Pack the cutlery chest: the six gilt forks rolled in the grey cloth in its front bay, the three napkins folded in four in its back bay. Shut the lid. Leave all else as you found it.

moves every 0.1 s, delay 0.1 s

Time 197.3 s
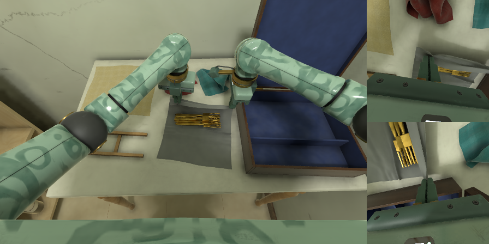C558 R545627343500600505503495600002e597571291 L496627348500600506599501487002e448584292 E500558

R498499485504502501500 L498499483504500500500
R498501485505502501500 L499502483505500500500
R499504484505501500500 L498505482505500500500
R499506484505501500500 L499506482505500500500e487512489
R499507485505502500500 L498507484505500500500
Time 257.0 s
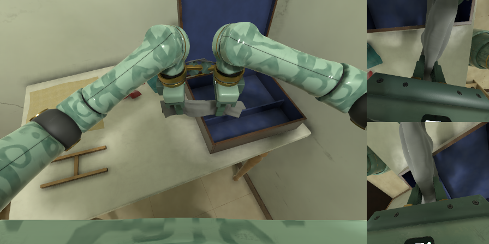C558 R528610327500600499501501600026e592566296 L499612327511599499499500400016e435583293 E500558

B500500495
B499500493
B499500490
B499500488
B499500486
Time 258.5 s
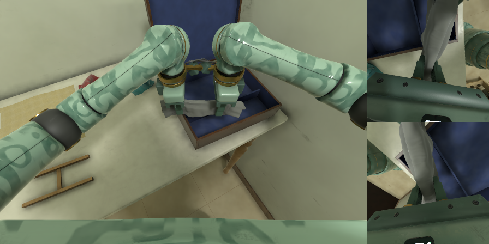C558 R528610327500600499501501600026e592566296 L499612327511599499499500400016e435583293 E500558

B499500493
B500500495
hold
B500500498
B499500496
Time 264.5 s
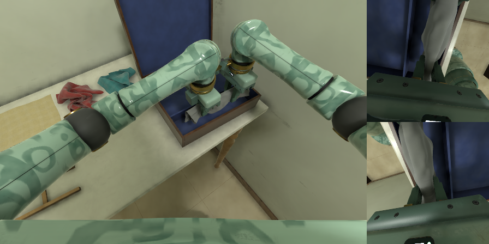C558 R542620348501600499448501586026e589573294 L517621332509599505552500415016e451582293 E500558

hold
hold
hold
hold
hold
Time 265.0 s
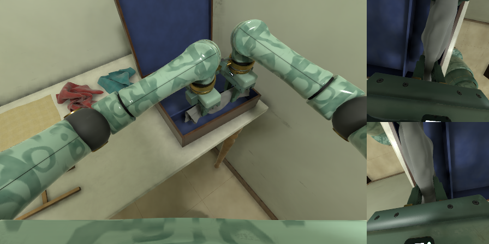C558 R542620348501600499448501586026e589573294 L517621332509599505552500415016e451582293 E500558

hold
hold
hold
hold
hold
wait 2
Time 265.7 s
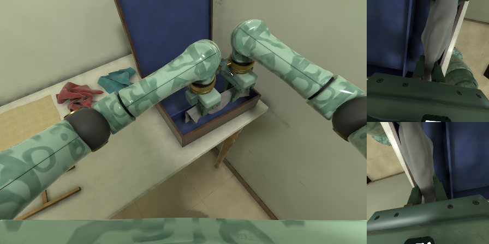C558 R542620348501600499448501586026e589573294 L517621332509599505552500415016e451582293 E500558

R500505499498500498500 L501505499498500498500
R500511499495500497500 L501511499495500497500
R500513499494500496500 L501514499494500496500
R500512499494500496500 L501513499495500496500
R500511499494500497500 L501511499495500496500
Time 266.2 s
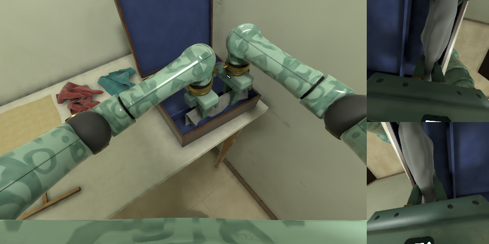C558 R542625347505600492449509585026e585573295 L517626332514599498552491415016e452583292 E500558

R500510499494499497500 L500509499494500496500
R500509499495499496500 L500508500494500496500
R499507499496500496500 L500507500496500497500
R498506501499500499500 L499506502500500500500
R497505503504500503500 L498505504504500502500
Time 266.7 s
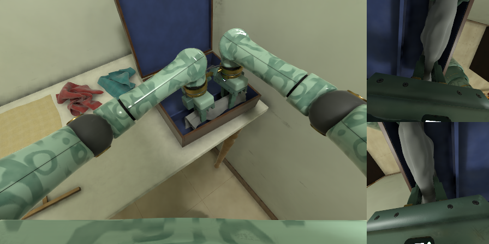C558 R542630348511598483450520584026e578573297 L517631332520597489551480416016e452584291 E500558

R496504505506500504500 L496504506507500504500
R495504506507500505500 L496503506508500504500
R494504506507500505500 L496503507507500504500
R495504505507500504500 L496504506507500504500
R496504504507500504500 L497504505507500504500
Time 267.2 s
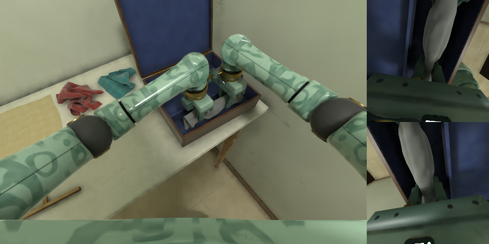C558 R540633351504600494449507586026e580576295 L515634335513599500552493415016e452585291 E500558

R496504504507499505500 L497504505508500504500
R496504504507499505500 L497504504508500504500
R496505504507500505500 L498504504507500504500
R497505503507500505500 L498505504507500504500
R497504502507500505500 L498505503507500504500
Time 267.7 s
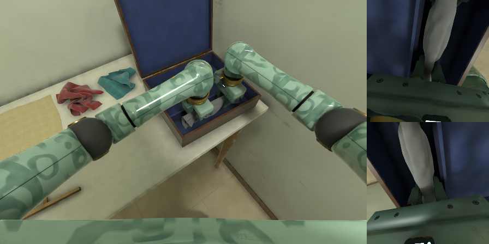C558 R538636354496600507449492585026e583580292 L513637338505599513552509415016e452586290 E500558

R498502500505500503500 L499502501505500502500
L500500500
hold
hold
hold
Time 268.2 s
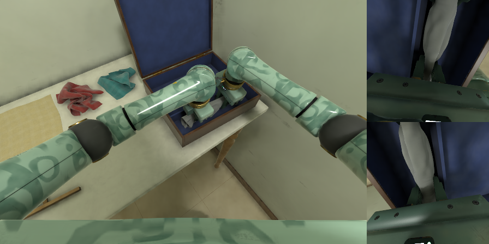C558 R538637354493599513449485585026e586582289 L513638339502598519551515416016e451587289 E500558

R499499499
hold
R499500499498500500500 L500501499499500500500
R500501498497500499500 L501502498498500499500
R500502497497500498500 L501502498497500498500
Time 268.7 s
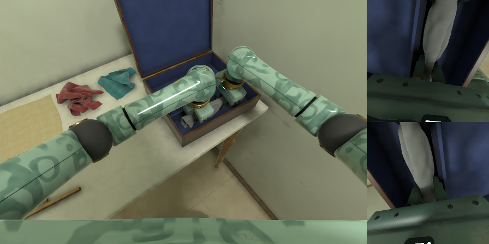C558 R538637354493599511449487585026e585582289 L513639339502598518551514415016e452587289 E500558

R500502498497500498500 L501502498497500498500
R500501498 L501501499
hold
hold
hold
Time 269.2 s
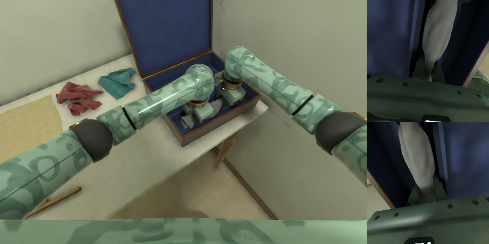C558 R538638354495600509449490585026e584581290 L513639338504599514552510415016e452587289 E500558

hold
R500500498499500500516 L501501499499500499526
R501500497498500499500 L502501498498500499500
R502500498498500498500 L501500497498500499500
R502500498498500498500 L500499498498500499500
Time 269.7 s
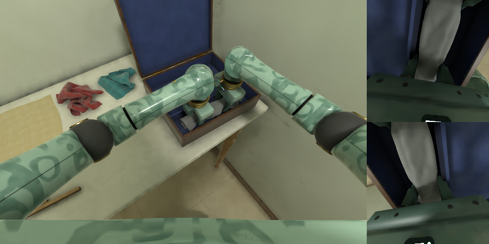C558 R538638353496600507449492586042e583581291 L514640338505599513552508415042e452587289 E500558

R501500498498500499500 L501500498498500498500
R501499498498500499500 L501499498498500499500
R501496498 L500497498
R501493499 L500493499499500499500
R501489499499500500500 L501489499
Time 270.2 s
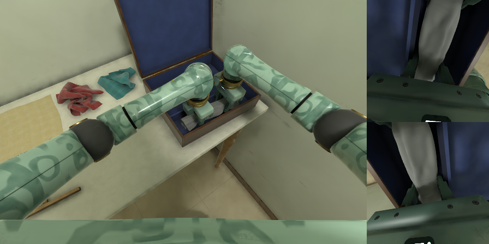C558 R539637352498600504449496586042e583581291 L514639337507599510552505415042e452587289 E500558

R500485499 L500486499
R500482500499500499500 L500483499
R500481500 L500480499499500500500
R500476500 L500476500
R500471500 L500472500
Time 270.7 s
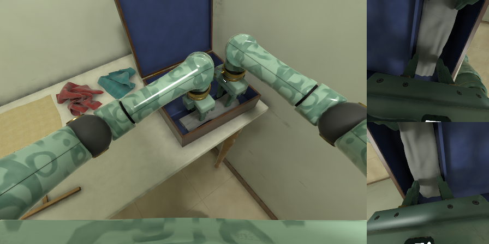C558 R539629352499600503449497586042e584577293 L514630337508599508552503415042e451585291 E500558

R500471499 L500471499
R500473499 L499472499
R498478500500504501500 L495478498499497501500
R496484501501508501500 L490484496497494502500
R492488501501510502500 L482488493496493502500
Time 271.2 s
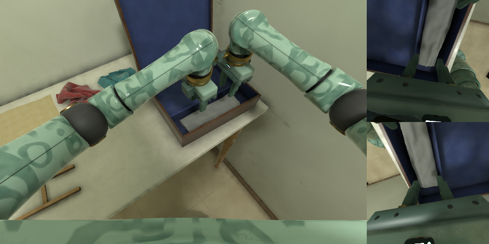C558 R539615352498600503452496588042e587571296 L513616336506599508554503416042e450580295 E500558

R490489501501511502500e495498503 L474488491497493502500
R486490502501511502500 L466490488497493502500
R483492502502510501500 L460493485497493503500
R481494503502510501500 L454495484496493503500e456494499
R482496503501510502500 L454497484496494502500e456495496
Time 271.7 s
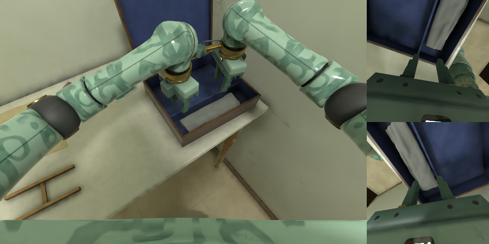C558 R532610353496600506470493595042e584569298 L496611330502600503565501424042e436577297 E500558

R488498502 L470499489497496502500e472496497
hold
L500500498
L501500499500500500500
hold
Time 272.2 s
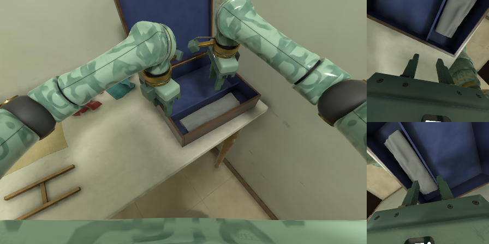C558 R528609354495600507477492597042e580568299 L486610327500600500569500427042e424575296 E500558

hold
hold
B501500507
B502500519
B503500533
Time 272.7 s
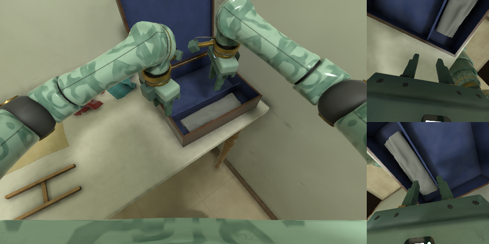C558 R528609354495600507477492597042e581568299 L486610327500600500569500427042e424575297 E500558

B504500546
B505500557
B506500565
B506501571
B506501574
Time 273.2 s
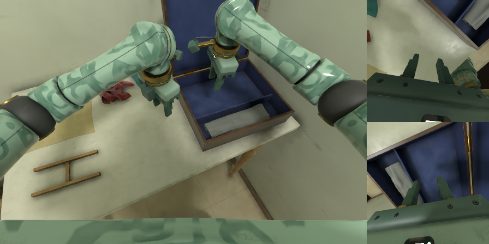C558 R528609354495600507477492597042e582568297 L486610327500600500569500427042e426575298 E500558

B507500574
B507500572
B506500567
B505501559
B504501550
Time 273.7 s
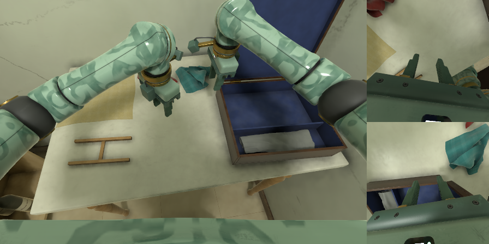C558 R528609354495600507477492597042e582568297 L486611327500600500569500427042e426575297 E500558

L500499499 B503500538
B502500524
B501500511
hold
hold
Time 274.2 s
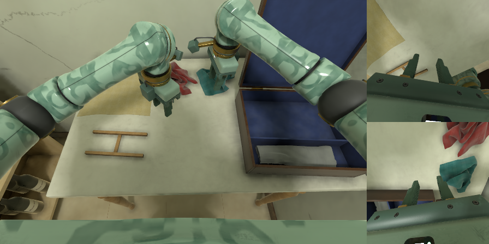C558 R528609354495600507477492597042e580568299 L486610327500600500569500427042e424575296 E500558

B500500501
B500500510
B500500526
B500500544
B500500554
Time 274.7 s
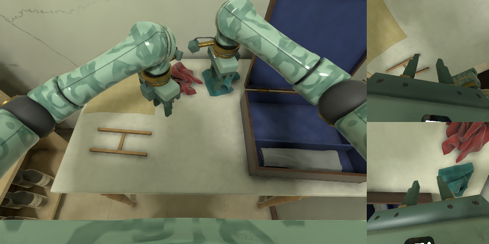C558 R528609354495600507477492597042e581568298 L486610327500600500569500427042e425575297 E500558

B500500555
B500500546
B500500531
hold
hold
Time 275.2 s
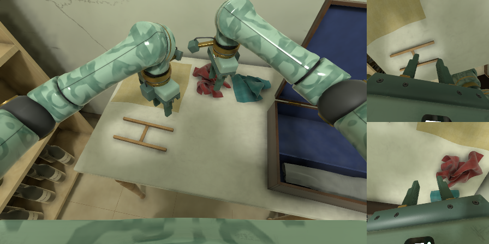C558 R528609354495600507477492597042e581568299 L486610327500600500569500427042e425575296 E500558

hold
hold
hold
R497501496499503500496 L491501506500507500496e494498499
R494503493499507499500 L482502513500513500500e489497498
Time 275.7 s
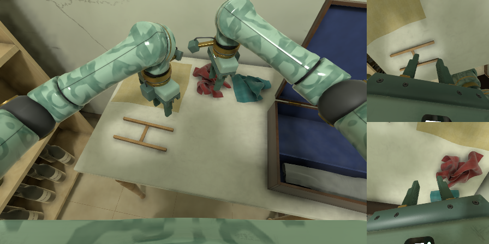C558 R528609354495600507478492597042e580568299 L486611327500600500568500426040e424575296 E500558

R492505493499508499496 L478503516500515500496
R491506494498508499500 L478505517500516500500
R490507494498508499496 L479505516500516500496
R489507494498508499500 L478506516500516500500
R487508495498508499497 L476508516500516501497
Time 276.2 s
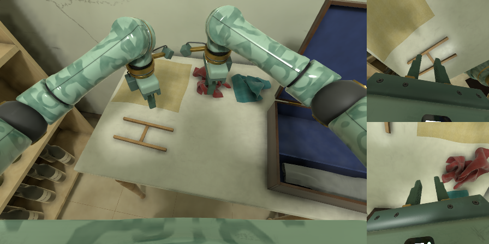C558 R523613351498600504492495600030e577569300 L474613336500600500544500410030e419577294 E500558

R487508496498508499500 L476508517501516501500
R486509496498508499500 L476509516501516500500e499511493
R486509496499508500500 L477509516500516500500e501510494
R486510497499508500500 L476509516500516500500e501507495
R486510498499508499500 L476509516501515500500
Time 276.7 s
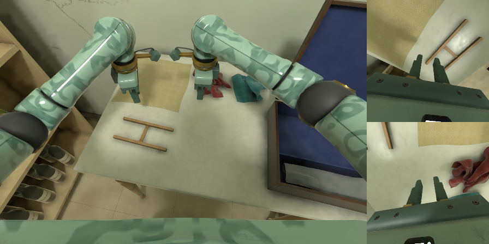C558 R515618349499600501508499600027e571570300 L461618345500600499515499401027e418581290 E500558

R484511498499506499500 L475511516501512501500
R482512499500504500500 L475512516501510501500
R481514500500503500500 L474514517500509501500
R479515500500503500500 L474516517500509500500
R477515501500503500500 L473517517501509500500
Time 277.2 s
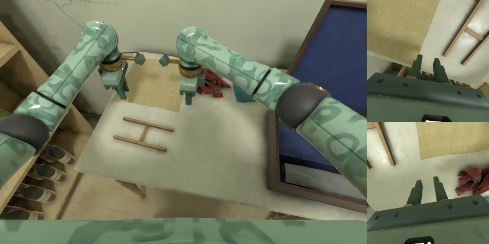C558 R506625349500600500517500599027e561571300 L447625354500600499494499400027e418582289 E500558

R476516502501503500500 L472518516501509500500
R475517502501503500500 L472518517501508500500
R476516502 L474517516501508501500
R486509502501501501500 L484511510
R495503501
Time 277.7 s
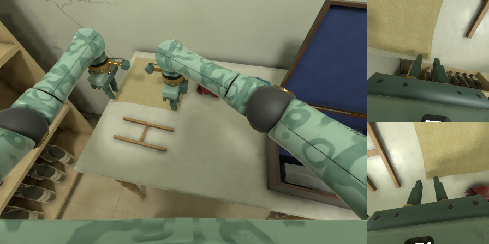C558 R493634350500600500521500598027e544571298 L433635362500600499478499402027e419579292 E500558

L501499500501500500500
R500499499500500500500
hold
R500500500 L500500500
R501504501 L501504499
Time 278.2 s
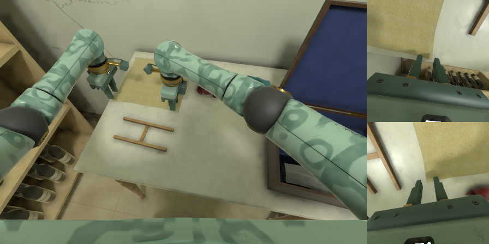C558 R493634350500600500522500598027e543571298 L432636363500600500478500402027e419579292 E500558

R502509501 L501509499
R502512501 L500511499
R501512501 L500511498
R501511501 L500511498
R502510501 L499510498
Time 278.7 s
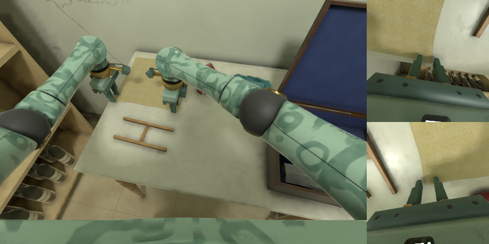C558 R494640351500600500522500598027e540571297 L433641362500600500478500402027e420580292 E500558

R502507500 L500506499
hold
hold
hold
R500501499500500500495 L499500500500500500496
hold
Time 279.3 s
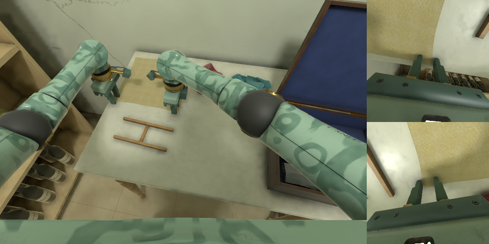C558 R494642351500600500522500598027e539571296 L433643362500600500478500402027e420581292 E500558

hold
L500500499
R500501499499500500496 L500500499500500500496
hold
hold
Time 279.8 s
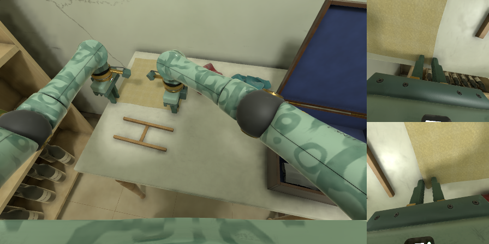C558 R494642351500600500522500598018e539571296 L432643362500600500478500402019e420581291 E500558

hold
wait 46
R500501499500500500496 L500500500500500500496
hold
L500500500500500500497
hold
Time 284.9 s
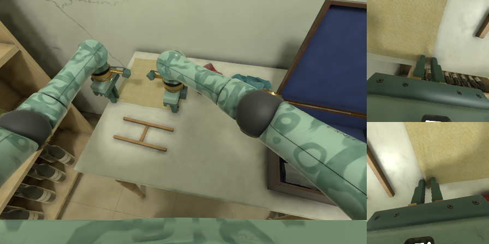C558 R494642351500600501522499598014e539571296 L432643362500600500478500402015e420581291 E500558

hold
hold
R500501499500500500496 L500500499500500500497
L500500499500500500507
hold
hold
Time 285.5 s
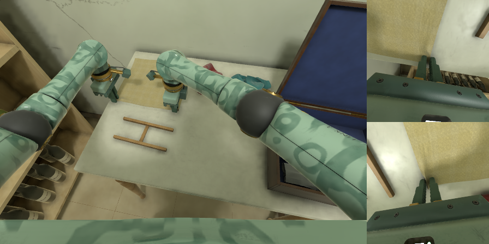C558 R494642351500600501522499598011e539571296 L432643362500600500478500402010e420581291 E500558

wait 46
R501501499499500500497 L500500500500500500497
hold
hold
L500501500500500500505
R500501499500500500497 L500501500500500500497
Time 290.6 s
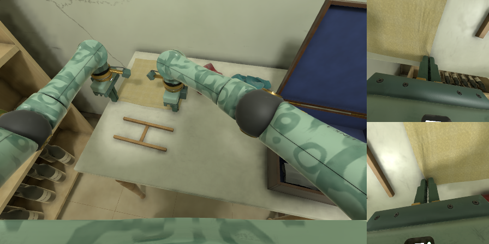C558 R494642351500600500522500598005e539571296 L432643362500600500478500402003e420581291 E500558

L500500500500500500497
hold
hold
hold
R500501499500500500505
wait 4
R500490500501500500500 L500489500502500500500
